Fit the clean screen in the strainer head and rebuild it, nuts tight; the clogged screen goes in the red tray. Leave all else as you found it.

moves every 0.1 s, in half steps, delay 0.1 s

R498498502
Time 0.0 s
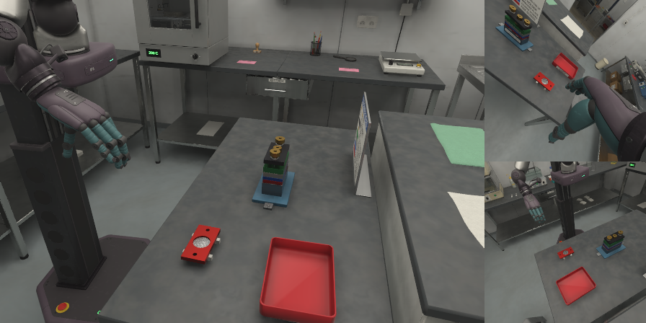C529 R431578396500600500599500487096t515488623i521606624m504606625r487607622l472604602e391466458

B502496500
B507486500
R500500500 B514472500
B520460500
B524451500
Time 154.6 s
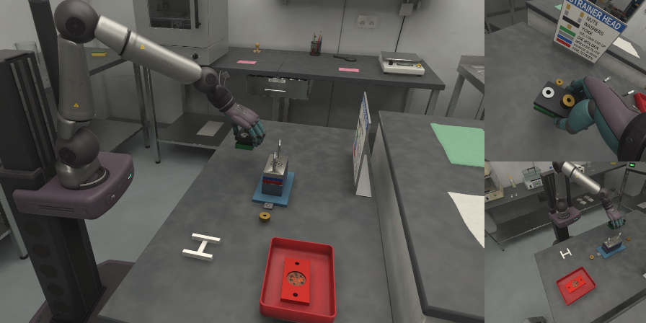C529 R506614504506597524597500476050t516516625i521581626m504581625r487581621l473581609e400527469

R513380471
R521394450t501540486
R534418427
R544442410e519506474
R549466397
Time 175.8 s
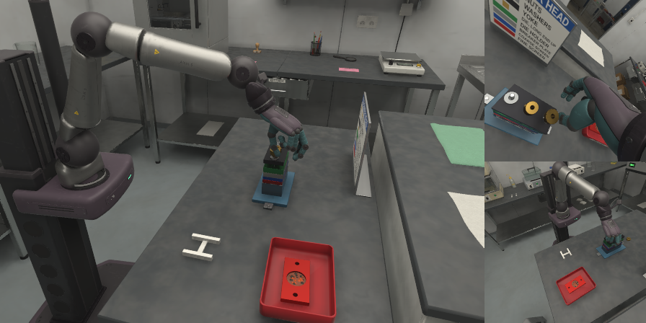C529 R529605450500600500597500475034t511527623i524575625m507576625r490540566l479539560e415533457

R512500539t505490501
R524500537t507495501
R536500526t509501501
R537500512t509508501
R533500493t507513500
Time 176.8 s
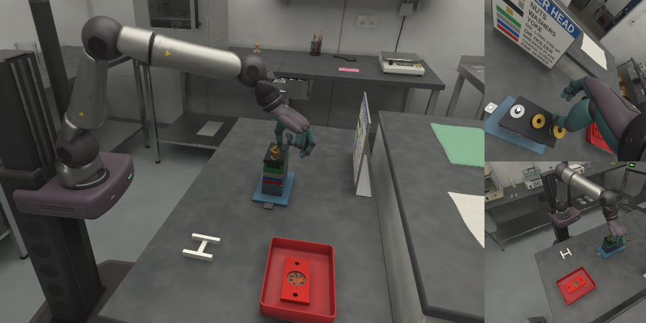C529 R535605454500600500597500475037t523524624i524575625m507576625r490540566l479539560e420535458

R455502485t489491501
R459504504t489484502
R473504525t493479503
R490504537t498481502
R510502539t502487501
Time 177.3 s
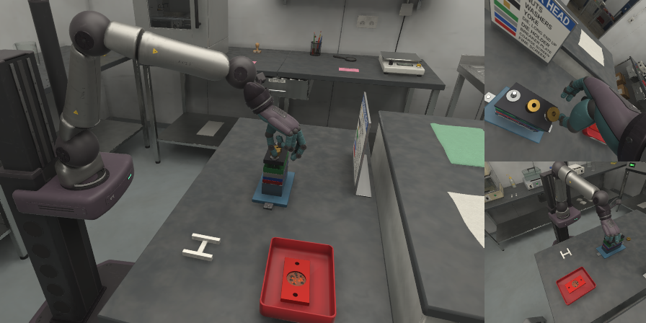C529 R528605452500600500597500475042t508519623i524575625m507576625r490540566l479539560e414533459

R525500535t505494501
R536500522t506500501
R537500510t508506501
R531500491t507511501
R521500476t504515501
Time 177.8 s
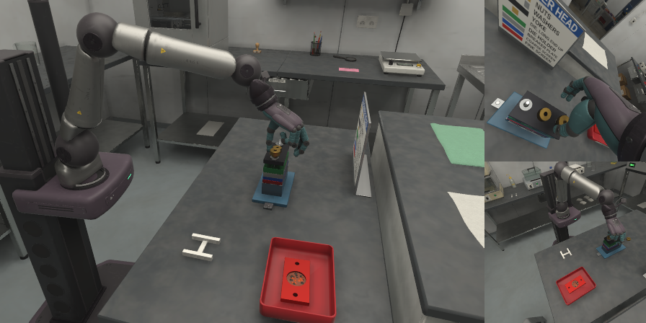C529 R533605457500600500597500475057t515503624i524575625m507576625r490540566l479539560e420535459

R502500464t500516500
R484500458t497513499
R468500460t493511499
R457500467t490504499
R454502483t488496500
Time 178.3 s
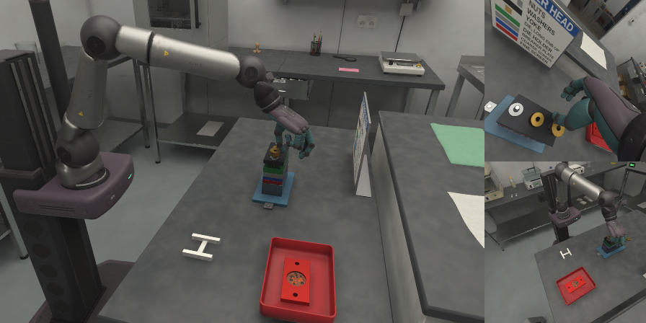C529 R534605452500600500597500475030t523531623i524575625m507576625r490540566l479539560e418534458

R455504503t489487501
R463504526t493482502
R474504536t498482502
R485502531t502486502
Rt505491501
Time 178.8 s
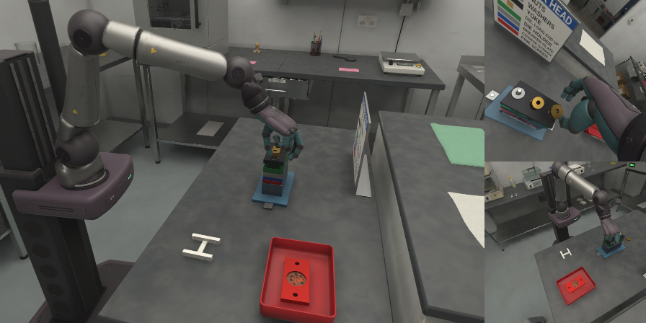C529 R527605453500600500597500475041t508520623i524575625m507576625r490540566l479539560e413532459

Rt505499501
Rt504504500
Rt502506500
Rt501504500
R512498505
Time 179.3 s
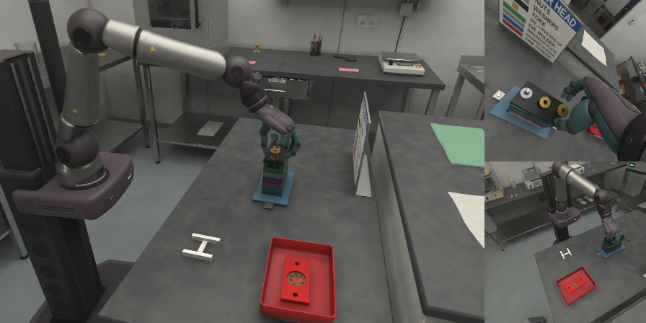C529 R526606455500600500597500475044t514516624i524575625m507576625r490540566l479539560e413532460

R529496511
R543498515
R545498511t501504500e543520488
R540498498t502509499
R530500483t500512499
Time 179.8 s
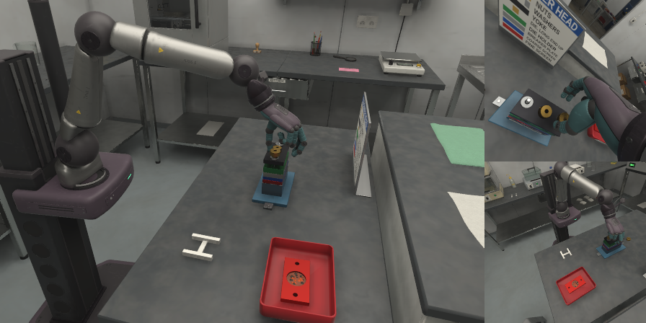C529 R532606458500600500597500475050t516511625i524575625m507576625r490540566l479539560e419535459

R513500469t498511499
R498498462t497508499
R480500462t495504500
R468500464t494500500
R458502475t493495501
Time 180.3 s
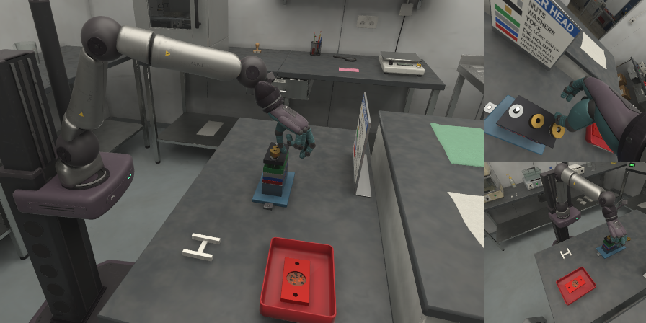C529 R535605453500600500597500475032t519529623i524575625m507576625r490540566l479539560e419535457

R457502487t493489501
R463504506t496485502
R474502521t500484502
R491502533t502487501
R506500537t504492501
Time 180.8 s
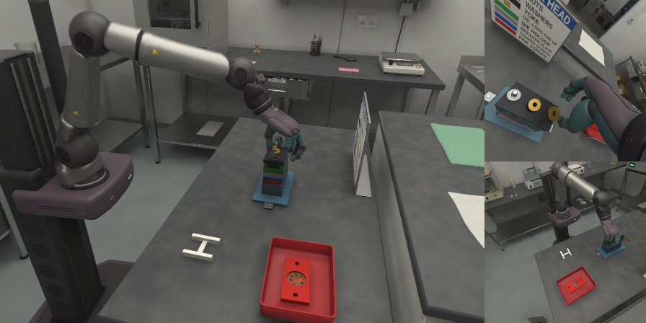C529 R528606452500600500597500475044t509517624i524575625m507576625r490540566l479539560e414533458

R523500533t506497501
R534498526t506502501
R537500512t507506500
R534500498t505511500
R524500480t502513499
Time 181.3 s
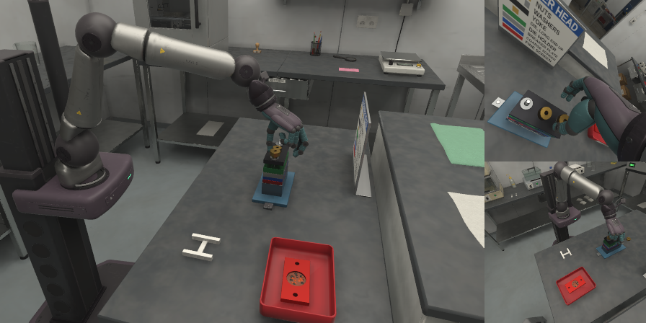C529 R533606458500600500597500475053t517508625i524575625m507576625r490540566l479539560e420535459

R509498469t499512499
R492498463t498509499
R476500459t495505500
R466500464t493500500
R457502473t491494501
